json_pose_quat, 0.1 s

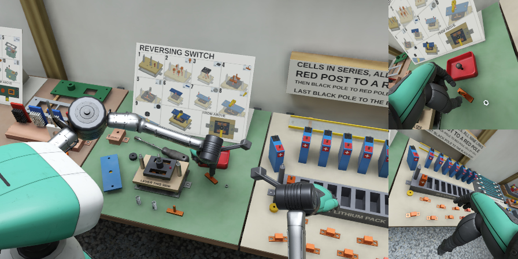R 535 -308 1069, 0 0 -100, 100 0 0, 96, tips 15 -12 123, 21 106 124, 4 106 125, -13 107 122, -28 104 102. L 607 62 906, 0 0 -100, -58 -81 0, 14, tips 15 -26 125, 15 -68 125, 7 -43 74, -10 -40 66, -22 -39 59. Base. Camera -41 -550 1926, 50 52 -69, 68 -73 -5
{"right": {"position": [0.535, -0.308, 1.069], "rotation": [0.000, -0.707, -0.707, 0.000], "gripper": 0.096, "thumb": [0.015, -0.012, 0.123], "index": [0.021, 0.106, 0.124], "middle": [0.004, 0.106, 0.125], "ring": [-0.013, 0.107, 0.122], "little": [-0.028, 0.104, 0.102]}, "left": {"position": [0.607, 0.062, 0.906], "rotation": [0.001, -0.952, 0.307, 0.000], "gripper": 0.014, "thumb": [0.015, -0.026, 0.125], "index": [0.015, -0.068, 0.125], "middle": [0.007, -0.043, 0.074], "ring": [-0.010, -0.040, 0.066], "little": [-0.022, -0.039, 0.059]}, "base": [0.000, 0.000, 0.000]}

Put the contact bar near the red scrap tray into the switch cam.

{"left": {"position": [0.607, 0.062, 0.893], "rotation": [0.001, -0.949, 0.315, 0.000], "gripper": 0.008, "thumb": [0.015, -0.032, 0.124], "index": [0.015, -0.063, 0.124], "middle": [0.007, -0.043, 0.073], "little": [-0.021, -0.039, 0.059]}}
